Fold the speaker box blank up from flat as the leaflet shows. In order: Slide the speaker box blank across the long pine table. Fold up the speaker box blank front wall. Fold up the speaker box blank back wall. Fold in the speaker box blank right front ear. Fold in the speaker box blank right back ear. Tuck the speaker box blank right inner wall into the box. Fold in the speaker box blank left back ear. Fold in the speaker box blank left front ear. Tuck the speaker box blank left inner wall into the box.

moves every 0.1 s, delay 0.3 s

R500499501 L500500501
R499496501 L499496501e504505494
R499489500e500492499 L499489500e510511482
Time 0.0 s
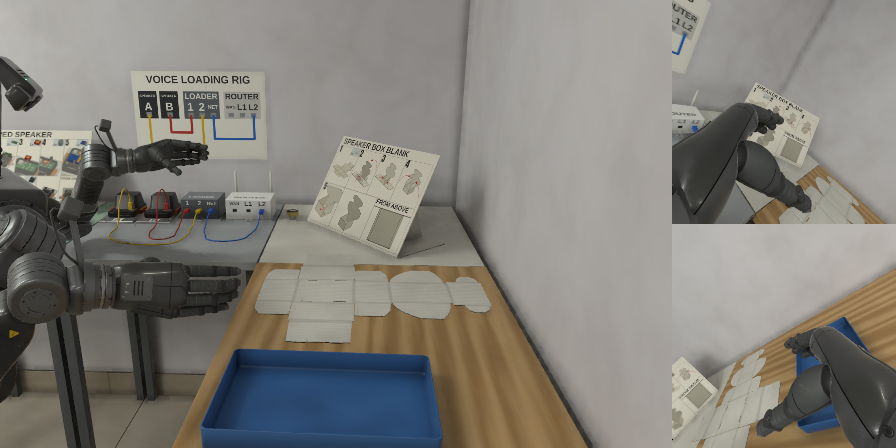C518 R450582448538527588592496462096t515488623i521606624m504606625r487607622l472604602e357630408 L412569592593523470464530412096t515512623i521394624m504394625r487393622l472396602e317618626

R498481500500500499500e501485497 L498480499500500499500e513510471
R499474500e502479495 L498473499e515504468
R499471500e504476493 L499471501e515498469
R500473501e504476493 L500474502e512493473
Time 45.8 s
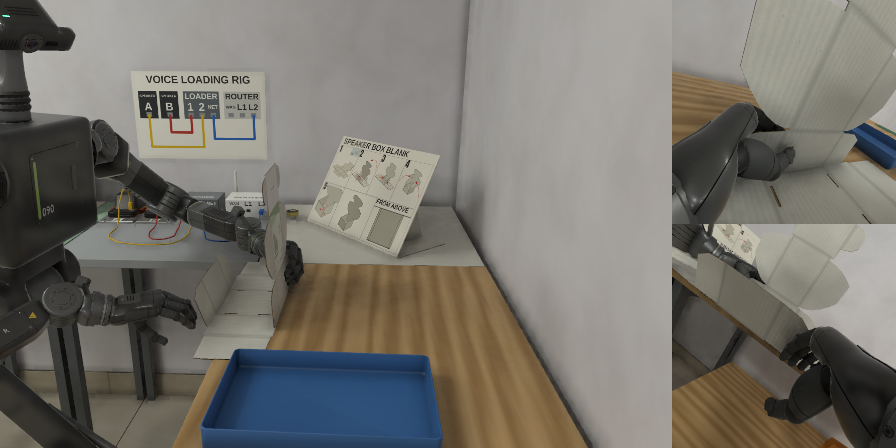C518 R420639508552581526578442523054t515513624i521581625m504581625r487582621l473584609e326627429 L471626548505542409406533510000t519453621i522442625m506446625r487448622l473446609e383607637

R511499499500501502500
R521498499502503504500
R527496499506503507500
R526494500511503511500
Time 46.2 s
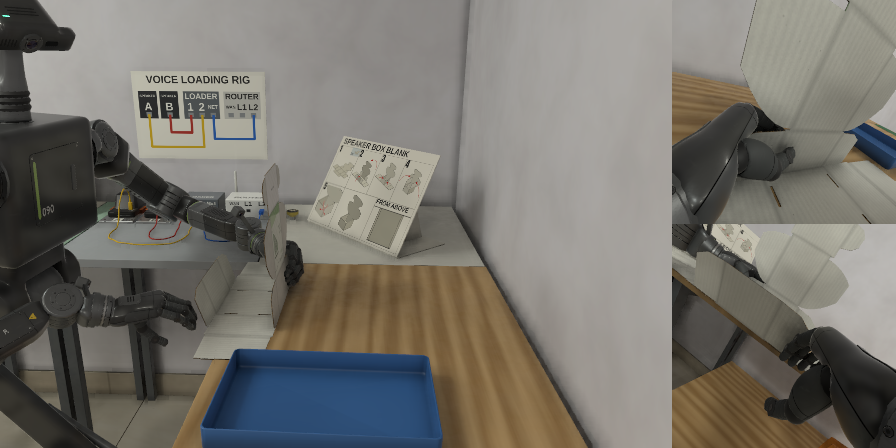C518 R420639507552581526578442523054t515513624i521581625m504581625r487582621l473584609e326627429 L471626548505542409406533510000t519453621i522442625m506446625r487448622l473446609e383607637

R522489503517504516500
R517485507522505520500
R513482510525504521500
R511481512526503521500
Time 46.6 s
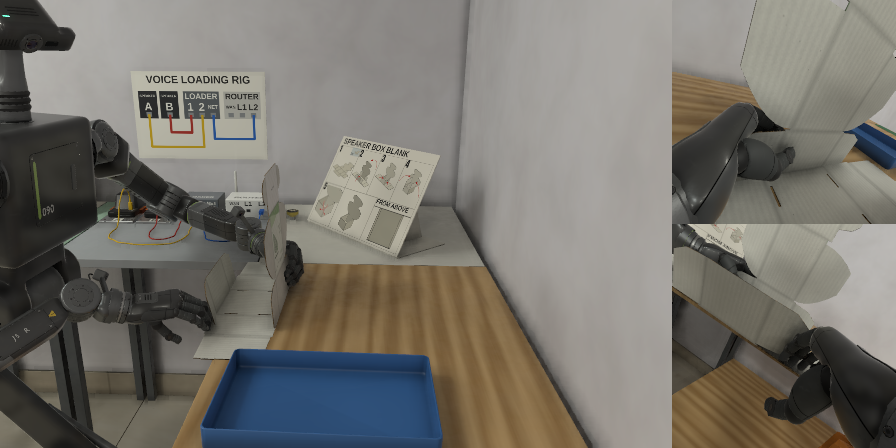C518 R429638507546584531584448516053t515513624i521581625m504581625r487582621l473584609e337629430 L471626548505542409406533510000t519453621i522442625m506446625r487448622l473446609e383607637

R510482514527501521500e524501504
R509484516526500520500m500499500r500499500l500499500
R507487519524499517500i501501500
R505489522520499513500t500503500i501498500m500497500r500497500l500498500
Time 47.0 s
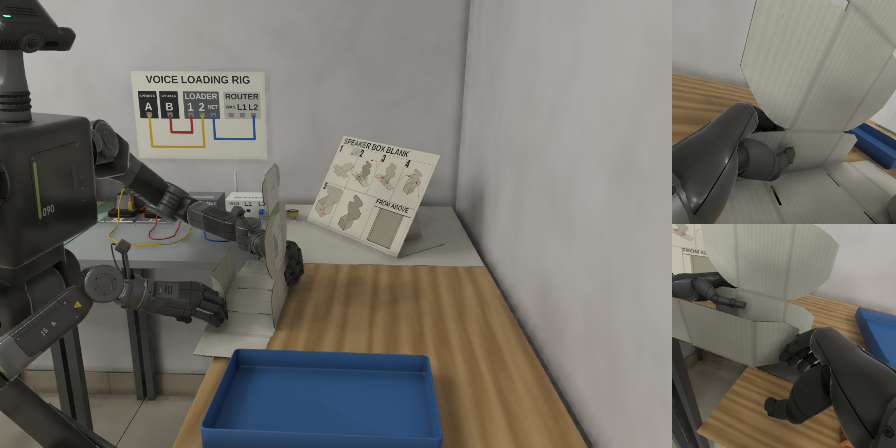C518 R434631512525579556596472497053t515513624i521580625m504581625r487582621l473584609e348631433 L471626548505542409406533510000t519453621i522442625m506446625r487448622l473446609e383607637

R504493523512499507500t500505500m500499500l500498500
R504496520505500503500t500509500i500495500m500498500r500495500l500496500
R505498517t500513498i500494499m500497499
R505500514500500500500t500508499r500495500l500495500
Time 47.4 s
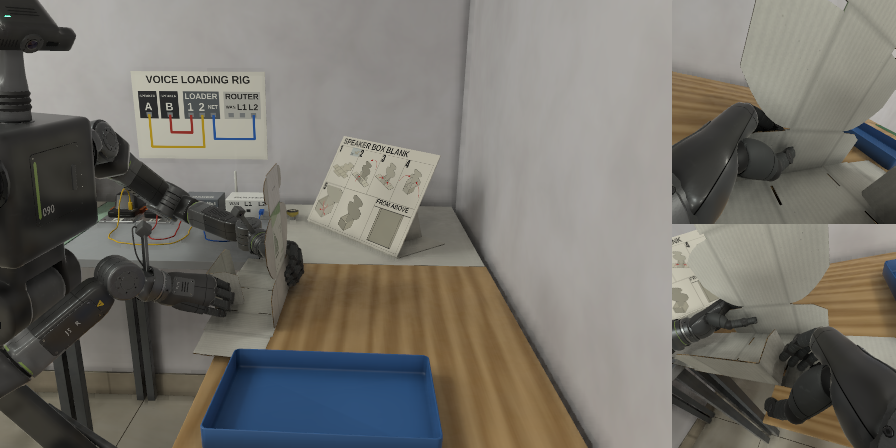C518 R436625521507560580600498493052t515513624i521580625m504580625r487581621l473583609e354632437 L471626548505542409406532510000t519453621i522442625m506446625r487448622l473446609e383607637

R504500510t501509498i500494499m500496499r500495500l499495500
R503500507
R501500504t501506499i500495500m500496500r500496500l500496500
R500500502t500505500i500495500m500496500r500496500l500496500
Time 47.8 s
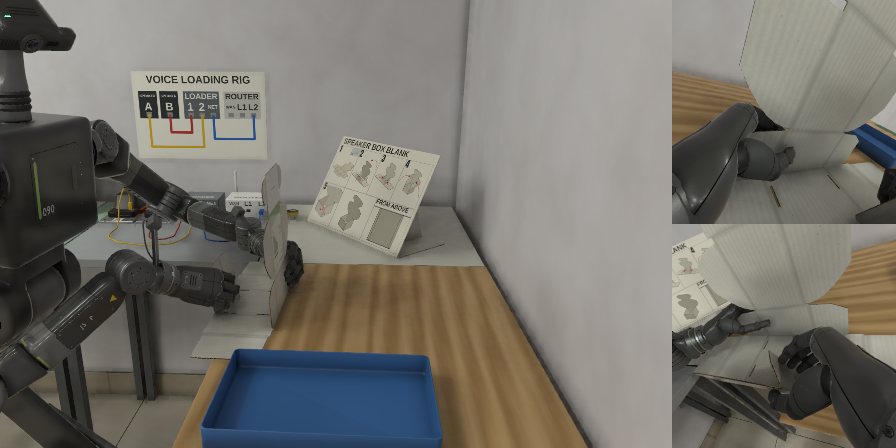C518 R437624529505557582600501493036t515524623i521574624m504577625r487576621l473578609e358634444 L471626548505542409406532510000t519453621i522442625m506446625r487448622l473446609e383607637

R499500501t500500501i500498500m500498500
R498500501t499497501m500499500r500497500l500496500
R498500501t500498501i500499501m500499501r500497500
R499500501t500500501
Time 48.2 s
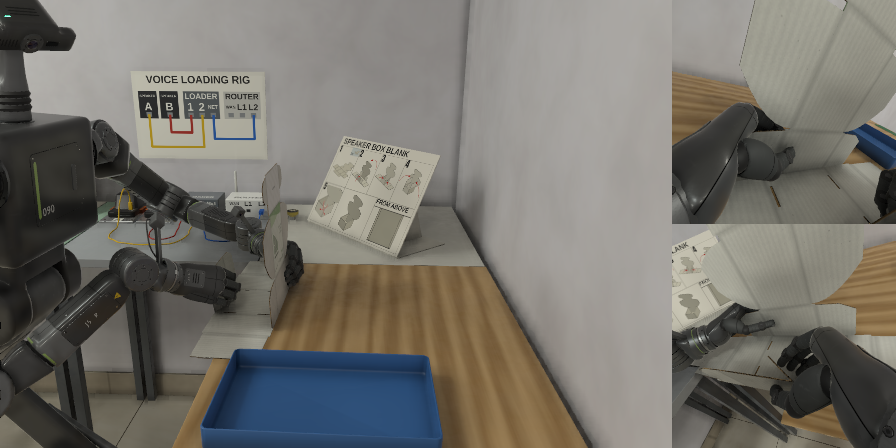C518 R438624531505557582600501493026t516530622i521569624m504572624r487570621l473572609e358634446 L471626548505542409406532510000t519453621i522442625m506446625r487448622l473446609e383607637

R499500501t500502500i500499500m500498500l500498500
R499500501t500503500i500498500m500497500r500498500l500497500
R499499501i500498500r500497500l500497500 L499506498
R499499501t500503500i500498500m500498500
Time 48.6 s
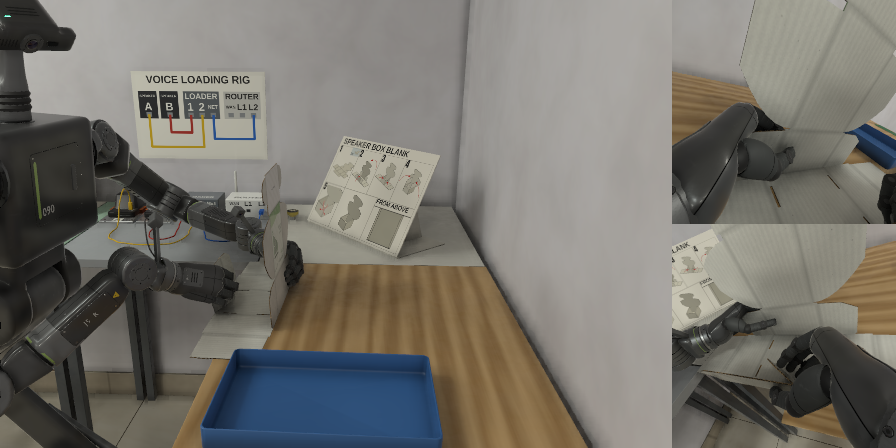C518 R437624532505557582600501493027t515528624i521568625m504571625r487566621l473569609e358634447 L471626548505542409406532510000t519453621i522442625m506446625r487448622l473446609e383607637

Rt501503500i500497500m500498500r500498500l500498500
R500500499t501503499r500498500l500498500
R501500495i500497499m500498499r500498500l500498500
R502500490m500498500
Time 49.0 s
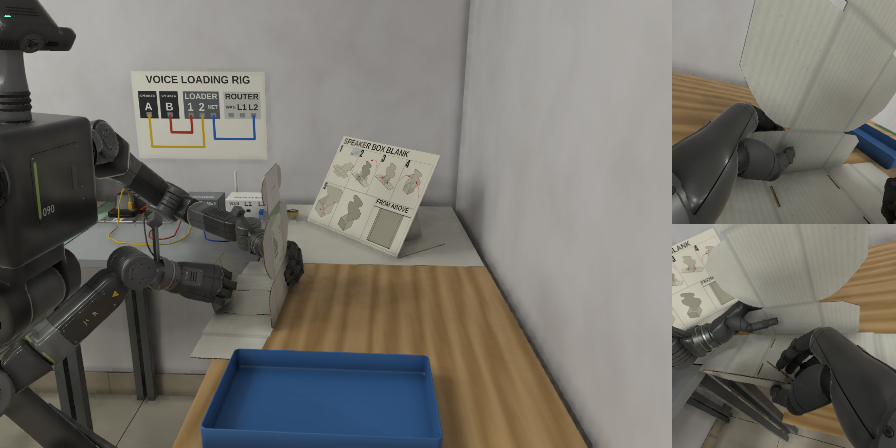C518 R436624533505557582600501493022t515530624i521566625m504568625r487564621l473566609e357635448 L471626548505542409406532510000t519453621i522442625m506446625r487448622l473446609e383607637

R503499487t500500501i500501500m500500501r500501500l500501500
R502499486t499498501i500503501m500502501r500503500l500502500
R499499480t499497501i500503501m500504500r500503500l500503500 Lt488484491i498515493
R495500471t500497500i500503500m500504500r500503500l500504500
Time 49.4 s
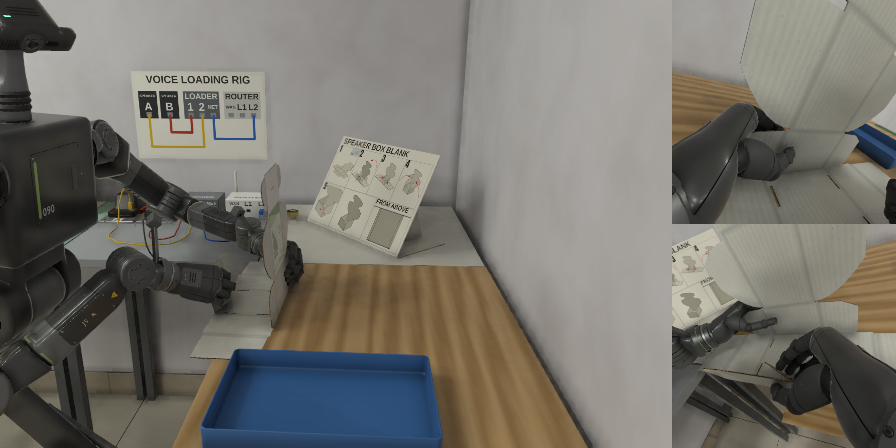C518 R436624531505557582600501493018t516532623i521564625m504566625r487562621l473563609e357634447 L471626548505541409406532510000t519453621i522442625m506446625r487448622l473446609e383607637

R492500464t500497500i500503500m500504500r500503500l500504500
R491499464t500493500i500506500m500506500r500508500l500508500
R494499476t500492500i500506500r500509500l500509500
R498499490m500502500
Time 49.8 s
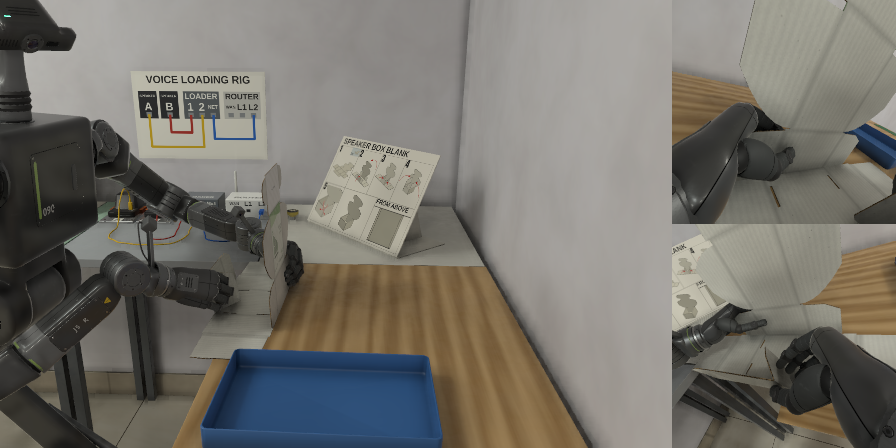C518 R435624523505557582600501493024t515529624i521567626m504569625r487565621l473567609e355633439 L471626548505542409406533510000t519453621i521441624m506445625r487448622l473446609e383607637

hold
hold
Rt500499500
R501500499
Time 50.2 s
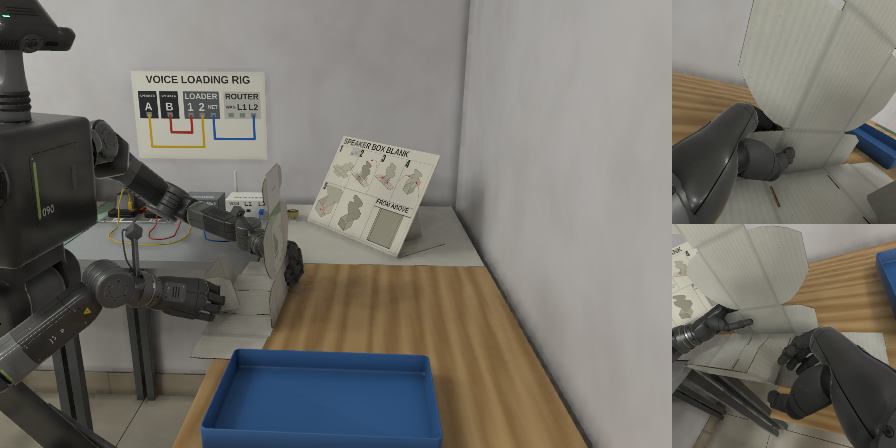C518 R433623514505557582600501493038t515521624i521574625m504575625r487574621l473576609e350629430 L471626548505542409406533510000t519453621i521441624m506445625r487448622l473446609e383607637

R510499492t500494500i500505500m500505500r500505500l500505500e508495492
R527496480500501500500t500492500i500507500m500507500r500507500l500506500e519490485 L500506498
R541494471t500494500l500506500
R545493470500501500500 L501506498
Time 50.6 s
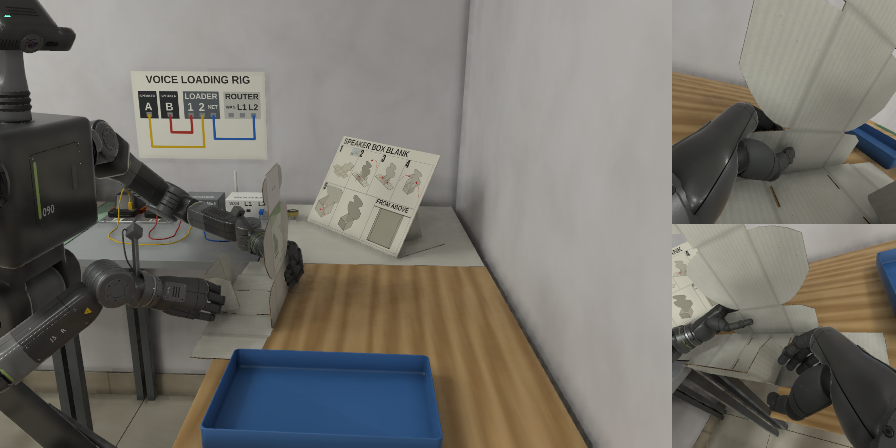C518 R433623514505557582600501493040t515520624i521575625m504574625r487575621l473577609e350629430 L471626548505542409406533510000t519453621i521441624m506445625r487448622l473446609e383607637

R547493475500501500500
R549495481
R551496487500501500500
R552498492499501500500
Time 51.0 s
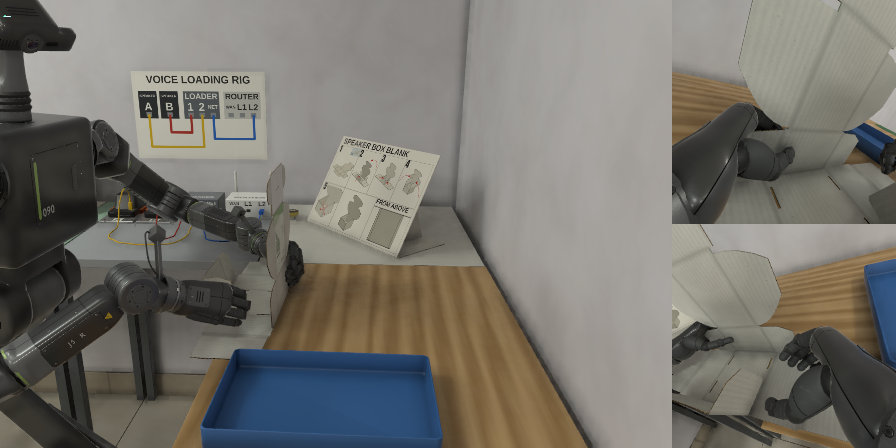C518 R448621503506557582600501492053t515513624i521581625m504581625r487581621l473584609e359624424 L472626548505542409406533510000t519453621i521441624m506446625r487448622l473446609e383607637

R552499497
R551501500
R539506507499501500500
R523513516
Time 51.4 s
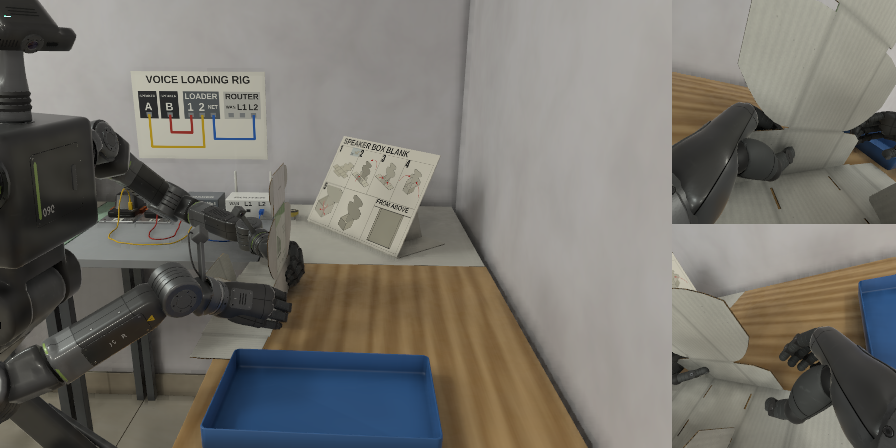C518 R469620499506557582600501491053t515513624i521581625m504581625r487581621l473584609e374620425 L472626548505542409406532510000t519453621i521441624m506446625r487448622l473446609e383607637

R503516520502501500500
R486512517508500499500
R475507515514500498500i500499500l500499500 L498506498
R469503515519500498500 Lt488485492i499516494m499513493
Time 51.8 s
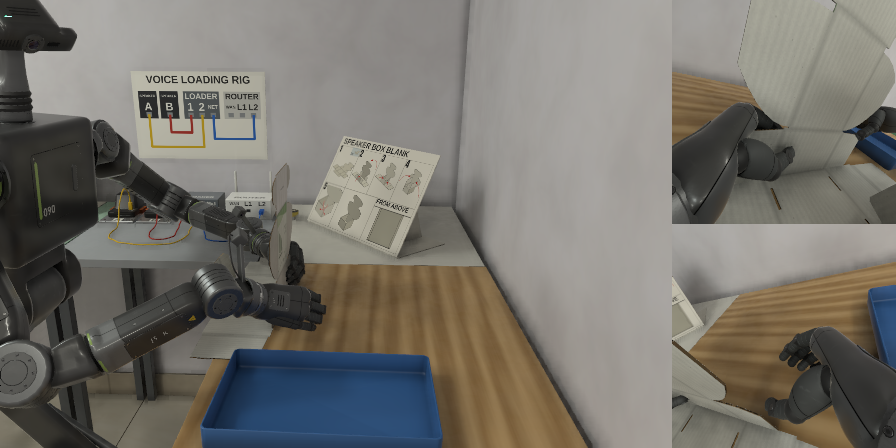C518 R482623503506558581600501491053t515513624i521581625m504581625r487582621l473584609e386617432 L472626548505542409406532510000t519453621i521441624m506446625r487448622l473446609e383607637

R471501520520500498500t500503500m500499500r500497500l500497500
R478501526518500498500t501508500i500497500m500498500
R487501531513500499500t501511499i500495499m500497499r500495500l500496500 L499506499
R496500532507500500500t502512498i500493499m500496499r500497500
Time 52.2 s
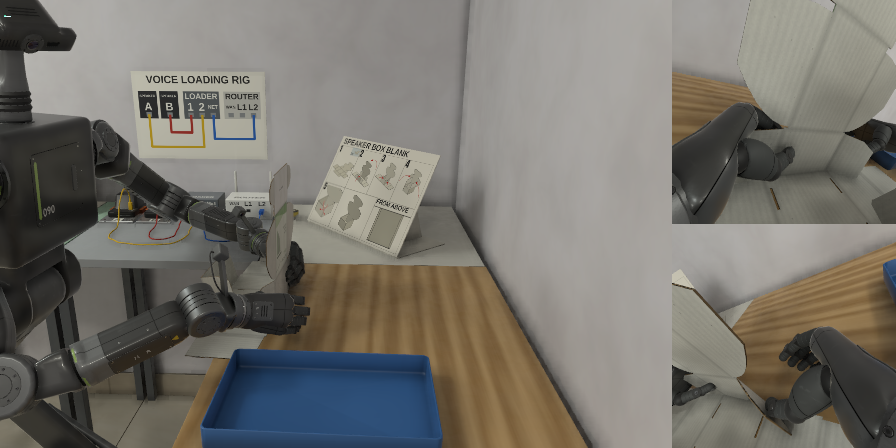C518 R473625510507540591600501491052t515513624i521581625m504581625r487581621l473583609e377624435 L472626548505542409406532510000t519453621i521441625m507446625r487448622l473446609e383607637

R502500527t501508499m500496500r500495500l500495500
R505499518t501506499i500496500m500496500r500495500l499494500
R505500511t501499500i500500501m500498500
R504500508t501502500i500498500m500497500r500496500l500496500
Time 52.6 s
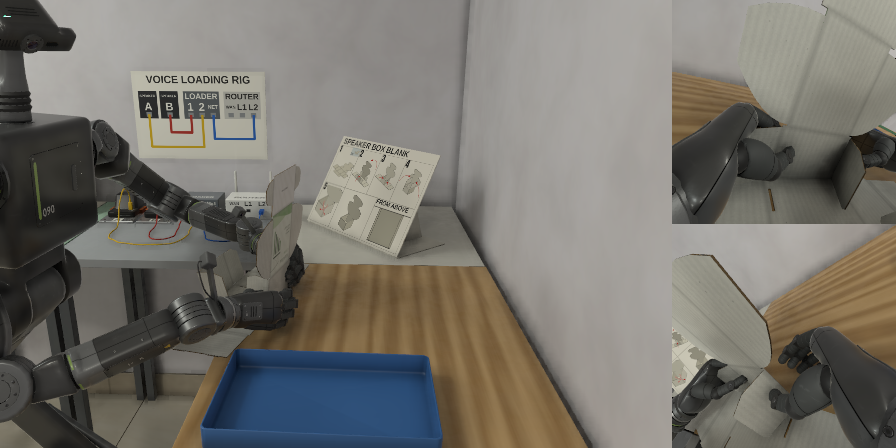C518 R468625522508526596600501492035t515526623i521575625m504577625r487577621l473579609e371630442 L472626547505542409406532510000t519452621i521441625m508446625r487448622l473446609e384607637

R503500506t501503500i500497500m500497500r500497500l500497500
R502500504t500506500r500497500
R502500503i500497500m500498500l500498500
R501500502t500506499i500497500m500498500
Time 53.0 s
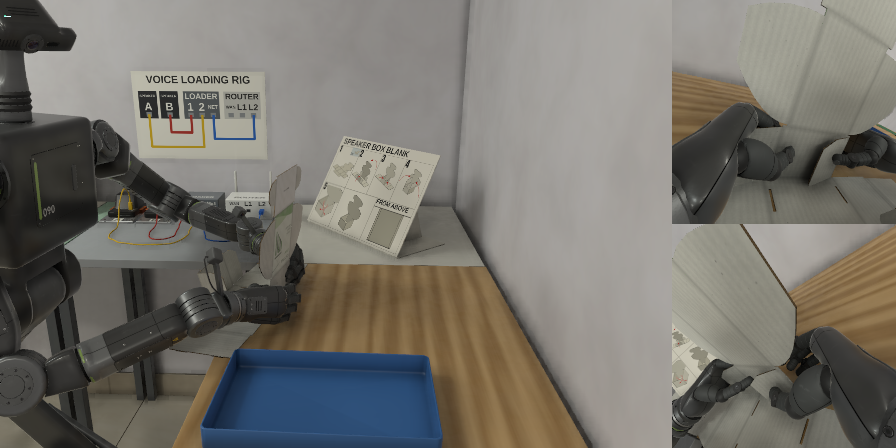C518 R470625527508526596600501492031t515527623i521572625m504573625r487571621l472573609e373630447 L472627547505542409406532510000t519452621i521441625m508446625r487448622l473446609e384607637

R501499502t500502499i500499500m500499500
R501499502t501504499i500499500e503498497
R502499502t500501500i500501500e504497496
R502500502t501503499i500499499e503498498 Lt488486493m497514492
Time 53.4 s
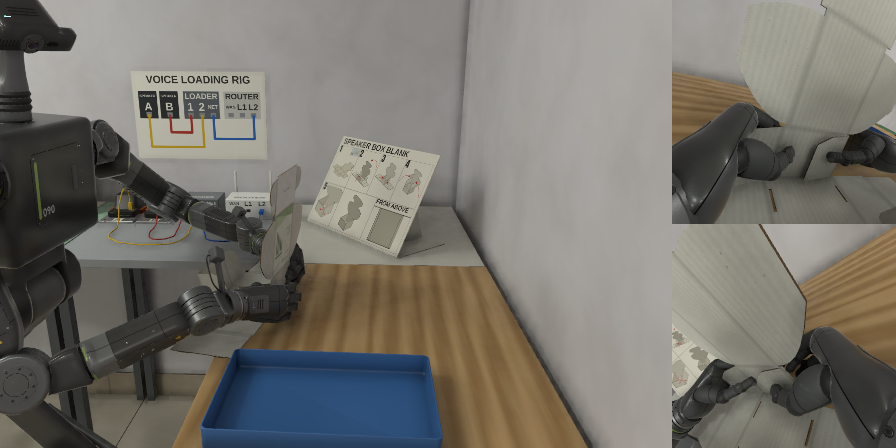C518 R470625528508526596600501491023t515531623i521568625m504570625r487569621l473570609e374630449 L472627548505542409406532510000t519452621i521441625m508446625r487448622l473446609e384607637

Rt501504499e502499501
Rt501507498i500496499m500496499r500496500l500497500
R500499498t500504500i500498501m500497500 Lm502515491
R499499494t500505499i500498500m500497500
